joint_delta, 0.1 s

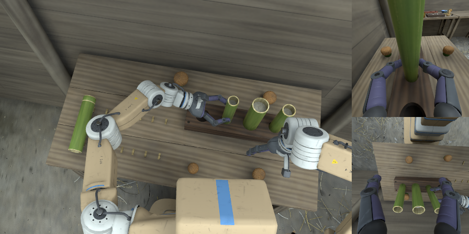R joints 147 20 -108 115 -68 47 96, 307 -157 1045, 0 0 -100, 0 100 0, 126, tips 0 -74 146, 0 74 147. L joints 70 21 -76 63 -39 33 135, 491 -19 873, 1 -94 -35, -100 0 -1, 31, tips 0 24 145, 0 -23 146. Torso joints 420. Base. Camera -6 85 2091, 35 6 -94, 17 -99 0

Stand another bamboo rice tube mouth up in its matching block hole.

L500516503510493505498488t500501500i500499500
